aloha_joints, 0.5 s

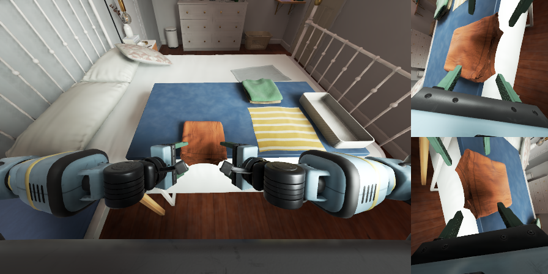R joints 96 44 -89 140 -161 71 2, 443 -62 834, 65 43 -63, 70 -1 72, 78. L joints 98 45 -91 140 -161 69 3, 445 72 831, 65 -42 -63, -70 -1 -71, 78. Torso joints 338. Base. Head 0 52. Camera 212 0 1232, 62 0 -78, 0 -100 0
[1.711, 0.794, -1.585, 2.452, -2.812, 1.213, 0.056, 0.71, 1.677, 0.765, -1.548, 2.449, -2.814, 1.234, 0.030, 0.71, 0.338, 0.000, 0.000, 0.000, 0.000, 0.899]

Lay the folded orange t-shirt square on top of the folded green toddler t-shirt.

[1.687, 0.786, -1.588, 2.451, -2.832, 1.182, 0.060, 0.71, 1.653, 0.762, -1.551, 2.444, -2.833, 1.189, 0.029, 0.71, 0.338, 0.000, 0.000, 0.000, 0.000, 0.899]
